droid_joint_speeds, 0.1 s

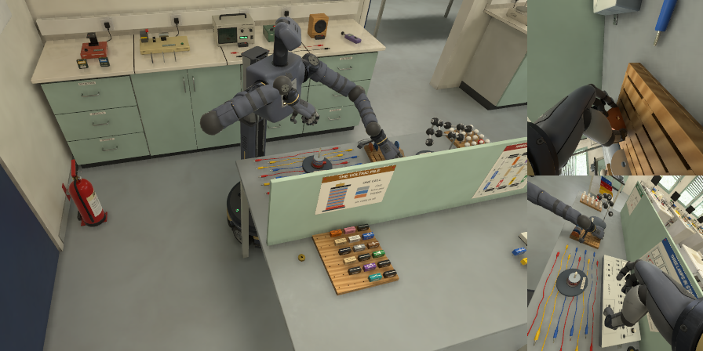R joints 133 76 -93 132 -67 76 -150, 358 -210 349, -6 9 -99, 84 54 0, 40, tips 15 9 116, 15 85 117, 7 43 74, -10 40 66, -22 39 60. L joints 56 36 -69 88 16 -56 5, 688 207 35, 47 51 -72, -74 68 0, 29, tips 15 -16 124, 15 -76 125, 6 -44 72, -10 -40 64, -21 -39 58. Torso joints 712. Base. Camera 1008 -1283 1238, -45 56 -70, 76 65 3

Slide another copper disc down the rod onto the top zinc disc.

[0.00, 0.00, 0.00, 0.01, 0.00, 0.00, 0.00, 0.58, 0.000, 0.000, 0.000, 0.000, 0.000, 0.000, 0.000, 0.000, 0.000, 0.000, 0.000, 0.000, 0.000, 0.000, 0.000, 0.05, 0.03, 0.02, 0.08, 0.07, -0.08, -0.04, 0.85, 0.000, 0.000, 0.000, 0.000, 0.000, 0.000, 0.000, 0.000, -0.013, 0.000, 0.000, -0.013, 0.001, 0.000, -0.013, 0.000, 0.000, 0.000, 0.00]
